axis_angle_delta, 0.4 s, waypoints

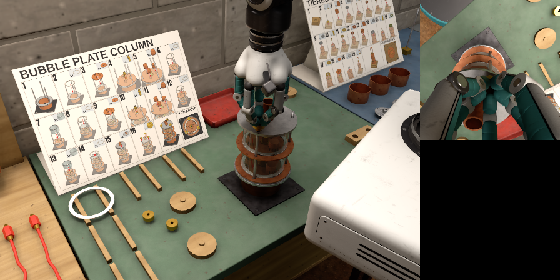R 396 -42 232, 0 -1 -100, 96 -27 0, 10, tips 0 -13 147, 13 -4 147, 8 10 146, -8 11 146, -12 -5 146. Base. Camera 38 544 679, 51 -62 -60, -77 -64 0

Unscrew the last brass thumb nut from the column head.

position: -0.1 0.0 -0.5; rotation: 0.00 0.01 1.00 48.9; gripper: 1.1; thumb: 0.0 0.1 0.0; index: -0.2 0.1 -0.1; middle: 0.0 0.1 0.0; ring: 0.0 0.0 0.1; little: -0.2 0.3 0.1
base: 0.0 0.0 0.0
